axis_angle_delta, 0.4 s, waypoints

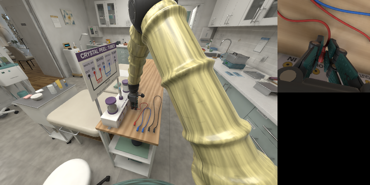R 728 -80 52, 0 0 -100, -91 42 -1, 12. Base. Camera 137 -15 622, 81 -14 -57, -17 -99 0

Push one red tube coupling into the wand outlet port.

position: 0.6 1.2 0.0; gripper: 0.0
base: 0.0 0.0 0.0
